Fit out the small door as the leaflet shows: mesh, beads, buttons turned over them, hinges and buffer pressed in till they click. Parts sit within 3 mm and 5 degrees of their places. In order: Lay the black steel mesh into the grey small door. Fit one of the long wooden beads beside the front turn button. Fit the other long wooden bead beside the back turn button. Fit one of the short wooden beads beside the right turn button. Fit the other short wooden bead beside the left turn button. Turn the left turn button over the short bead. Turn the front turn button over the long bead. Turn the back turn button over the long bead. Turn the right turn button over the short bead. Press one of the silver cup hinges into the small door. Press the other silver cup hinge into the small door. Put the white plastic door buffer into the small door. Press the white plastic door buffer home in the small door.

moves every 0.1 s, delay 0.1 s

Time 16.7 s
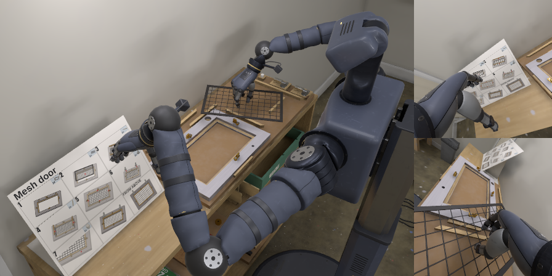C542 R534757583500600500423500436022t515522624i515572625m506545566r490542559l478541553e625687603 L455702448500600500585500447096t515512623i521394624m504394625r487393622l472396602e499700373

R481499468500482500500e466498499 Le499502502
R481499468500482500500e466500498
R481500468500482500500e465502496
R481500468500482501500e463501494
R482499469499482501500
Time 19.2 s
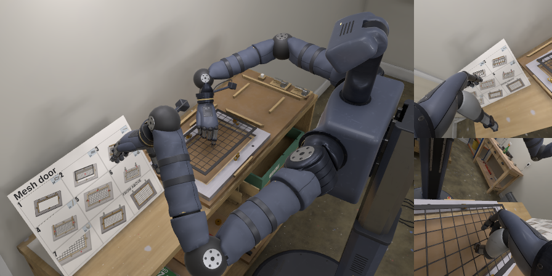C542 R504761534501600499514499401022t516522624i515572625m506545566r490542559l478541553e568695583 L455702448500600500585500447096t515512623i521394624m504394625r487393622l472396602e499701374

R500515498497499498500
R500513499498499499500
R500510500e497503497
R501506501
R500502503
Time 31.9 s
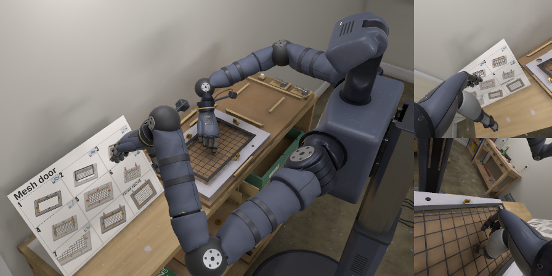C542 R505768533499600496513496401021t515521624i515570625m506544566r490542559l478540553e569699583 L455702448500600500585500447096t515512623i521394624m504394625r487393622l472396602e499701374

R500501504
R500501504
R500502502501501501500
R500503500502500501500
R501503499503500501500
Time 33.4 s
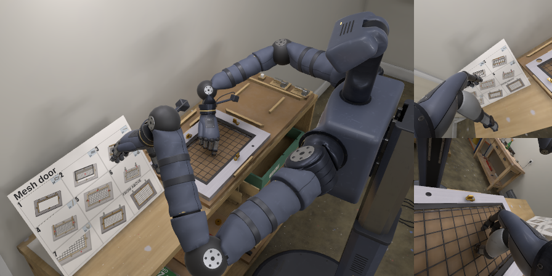C542 R504771533495600502511502401021t515521624i515570625m506544566r490542559l478540553e569698584 L455702448500600500585500447096t515512623i521394624m504394625r487393622l472396602e499701374

hold
hold
R500501500t501503500i500498500
Rt499500500i500499500r500500501
Rt500499500i500502500
Rt500498500i500503500
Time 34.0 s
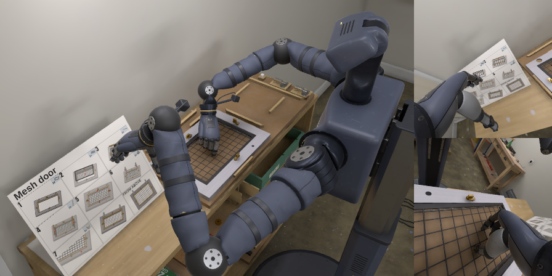C542 R504771533494600502512503401022t515520625i516570625m506544566r490542558l478540553e570698584 L455702448500600500585500447096t515512623i521394624m504394625r487393622l472396602e499701374

Rt500497499i500505500
Rt500493500i500510501m500500502r500499502l500500502
Rt500493500i499513501m500500505r500500502l500499504
R501501500t500494500i499513501m500500506r500500502
Rt500498500i499511500m500500505r500500502l500500503
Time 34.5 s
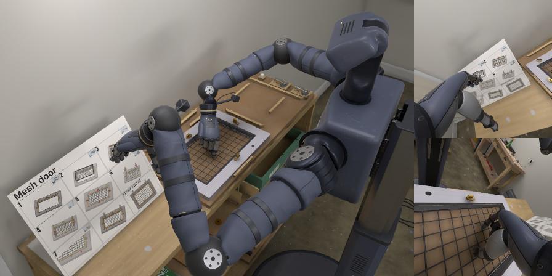C542 R504771533494600502512503401035t515511625i515580625m506544570r490542561l478539556e570698584 L455702448500600500585500447096t515512623i521394624m504394625r487393622l472396602e499701374

Rt501501500i500508500m500500504
R500498500t500502500i500506500r500500502l501500502
R500492500r500500502
R500482500
R500473500500500498500i500499500r500500502l500500501
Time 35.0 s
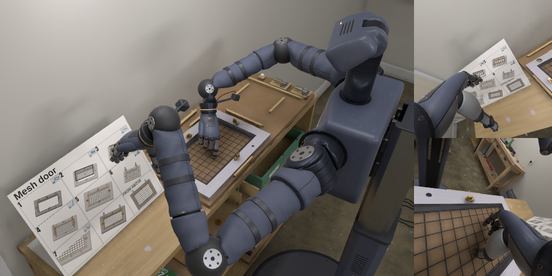C542 R504767533494600502512503401038t515512624i515587625m506544574r490542564l479539559e570696585 L455702448500600500585500447096t515512623i521394624m504394625r487393622l472396602e499701374

R500472500499500496500i500495500
R499478499499500496500i500494500r500499501
R499487499499500497500r500499501e497493498
R500494500e498495499
Re500497500
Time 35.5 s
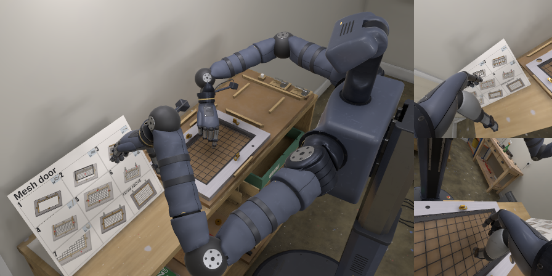C542 R504758533499600501512501401035t515513624i515582625m506544574r490541565l479540559e569692585 L455702448500600500585500447096t515512623i521394624m504394625r487393622l472396602e499701374

hold
hold
Rt500499500i500501500m500500501
Rt500494501i502507501m499501512
Rt500485501i505516501m498514535
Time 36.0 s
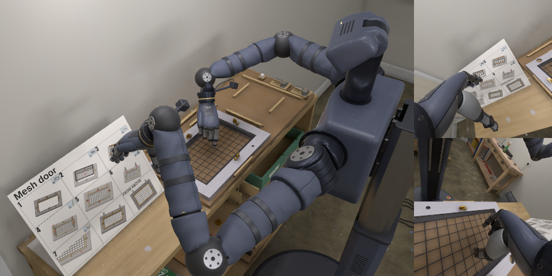C542 R505758533499600501512501401037t514511625i515583626m506543577r490541566l479540559e569691585 L455702448500600500585500447096t515512623i521394624m504394625r487393622l472396602e499701374

Rt501479499i506518500m499537547
Rt501482497i506516498m501557537
Ri505509498m502544517
Rt500495499m501527502
Rm500512499
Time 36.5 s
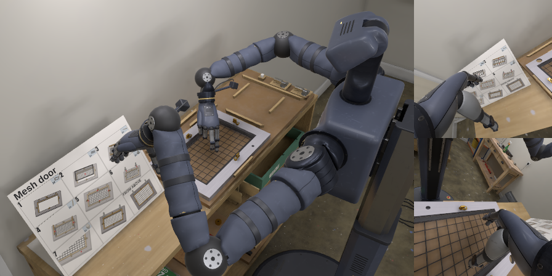C542 R505758533499600501512501401096t515489623i523605625m506597626r490541566l479540559e569691585 L455702448500600500585500447096t515512623i521394624m504394625r487393622l472396602e499701374

hold
hold
R504498507500501500500t500507501i500498501m500497500
R508497515500503499500t500515501i500489501m500488500
R514498527500506499500t500515501i500489501m500487500
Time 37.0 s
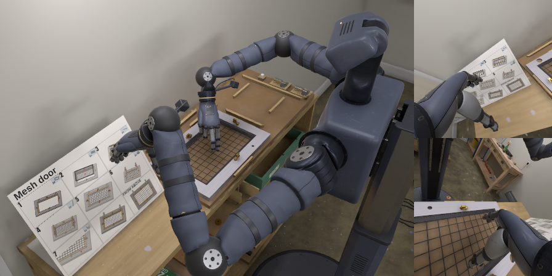C542 R506757536499600501510501401092t515495624i524602625m506601625r490541566l479540559e572691587 L455702447500600500585500447096t515512623i521394624m504394625r487393622l472396602e499701374

R520499536500507500500t500513500i500488500m500488500e531497521
R524499542500508500500t500513500i500489500m500488500e535496522
R525499544500509500500t500515500i500489500m500488500e536497520
R525500545499509499500t500515500i500489500m500488500e538498518
R524500545500509500500t500512500i500489500m500488500e536499515
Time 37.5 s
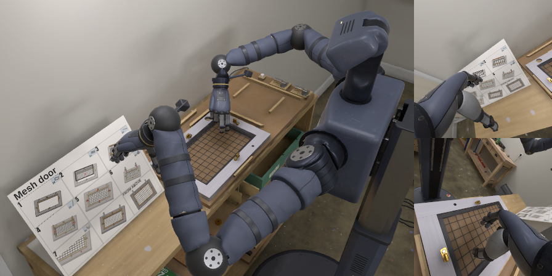C542 R517757556500600501496501400054t515515624i524584626m506583625r490541566l479540559e586690596 L455702448500600500585500447096t515512623i521394624m504394625r487393622l472396602e499701374

R525501545500509500500t500509500i500488500m500488500e537499513
R525500545500509500500t500508500i500488500m500488500e534499510
R525500545500509499500t500499500i500498500m500499500e533500508
R525500545500509499500t500505499i499497499m500498499r500500498l500500499e530499506
R525500545500509500500t500499500i500498500m501500500r500500501l500499500
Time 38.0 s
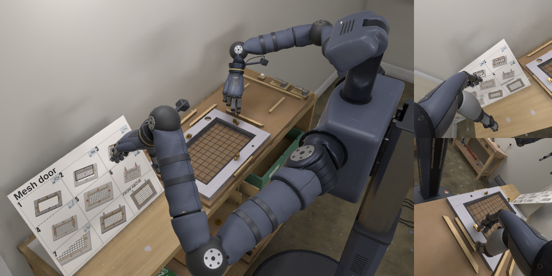C542 R531757580500600500479500402030t515525624i524571626m506570625r490541566l479540559e606689602 L455702448500600500585500447096t515512623i521394624m504394625r487393622l472396602e499701374

R525499545500509500500t500505499i500495499m500496499r500500499
R525500545500509500500t500504499i500496500m500496500r500500497l501500498
R524500545500509500500t500499500i500499500m500501500r500500501l501500500e520499501
R525501545500509499500t500502500i500499500m500499500r500500501e517498500
R525500544501509499500t500499501i500499500m500499501r500500503l500500502e515500500
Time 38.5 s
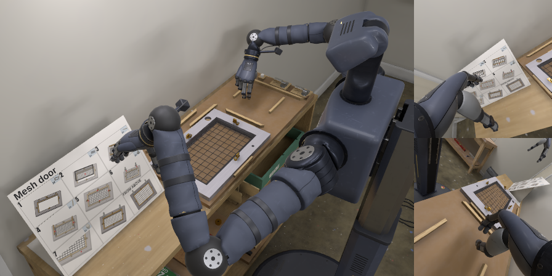C542 R544757604500600500463500407023t515529624i524566625m506567625r491540564l479539558e620690603 L455702448500600500585500447096t515512623i521394624m504394625r487393622l472396602e499701374

R524500544501509500500t500502500m500498500r499500500l500501500e512501500
R524500545500509500500t500499500r500500501l500500501
R525500545500509500500t500499500
R525501544500509500500
R523503541500509499500
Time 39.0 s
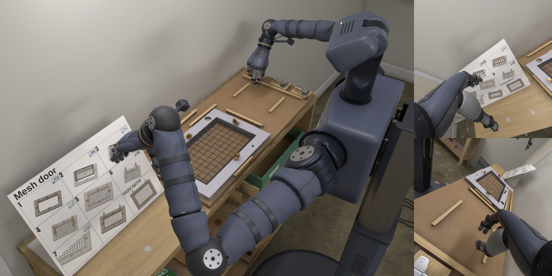C542 R559757631499600499446499416022t515529624i524565625m506566625r491540566l479539560e626691603 L455702448500600500585500447096t515512623i521394624m504394625r487393622l472396602e499701374

R519507535501507499500
R511511522501504500500
R505513510500502500500
R501509503
hold
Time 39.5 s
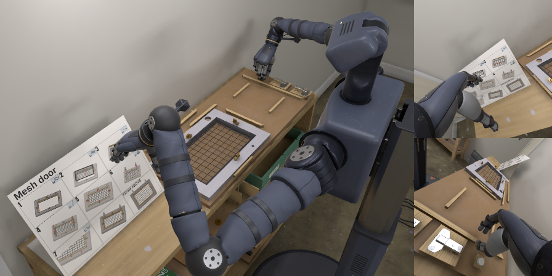C542 R565762641500600499440499420022t515529624i524565625m506566625r491540566l479539560e622695603 L455702448500600500585500447096t515512623i521394624m504394625r487393622l472396602e499701374

R500500500501500500500
hold
hold
hold
R500506500e497498500
R500512500
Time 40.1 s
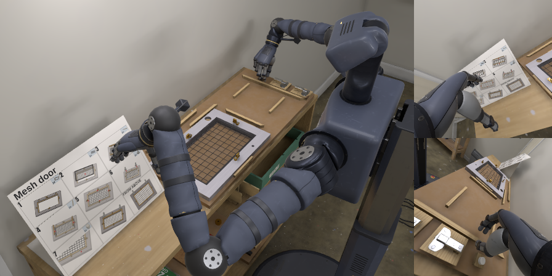C542 R565762641500600500440500420022t515529624i524565625m506566625r491540566l479539560e622695603 L455702448500600500585500447096t515512623i521394624m504394625r487393622l472396602e499701374

R500514499
R500514499
R500512500
R500510500
R500506500
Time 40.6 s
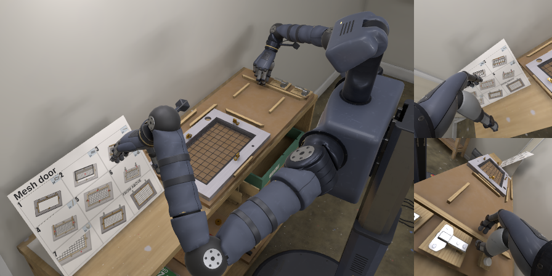C542 R565769641500600500440500420022t515529624i524565625m506566625r491540566l479539560e619698603 L455702448500600500585500447096t515512623i521394624m504394625r487393622l472396602e499701374

hold
hold
hold
Rt500504500i500496500m500496500
hold
Ri500496500
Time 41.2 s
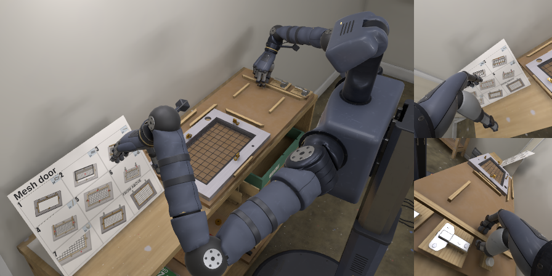C542 R565771641500600500440500420019t515530624i524564625m506564625r491540566l479539560e619698603 L455702448500600500585500447096t515512623i521394624m504394625r487393622l472396602e499701374

Rt500503500i500496500m500496500
Rt500503500i500496500m500496500
Rt500503500i500496500m500496500
Rt500501500i500495500m500496500
Rt500502500i500499500m500499500l500500499
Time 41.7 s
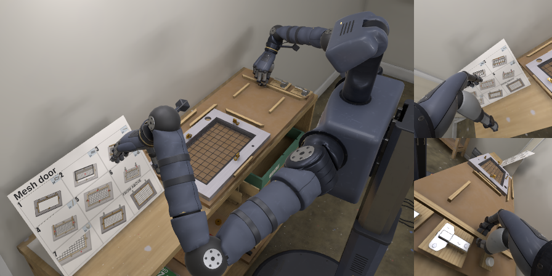C542 R565770641500600500440500420010t515534624i524558626m506559625r491540566l479539560e619698603 L455702448500600500585500447096t515512623i521394624m504394625r487393622l472396602e499701374

Rt501509497i499497498m500497498r499500498l500500498
Rt501516494i498495497m500495497r500500497l501500497
Rt502517494i498493497m500494497
Rt501515495i499492498m499493497r500500497l501501497
Ri499491497r500500497
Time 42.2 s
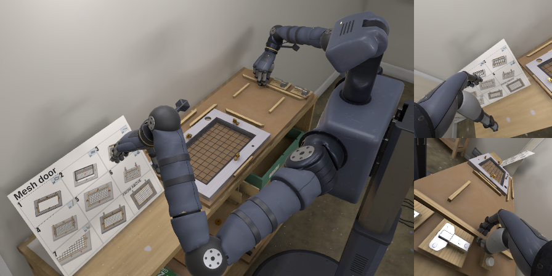C542 R565771641500600500440500420007t515536624i523558625m507558625r491540563l479539557e619698603 L455702448500600500585500447096t515512623i521394624m504394625r487393622l472396602e499701374

Rl500500498
Rr500500497l500500498
R500495500
R500486500r500500497l500501498
R499475497500502499500
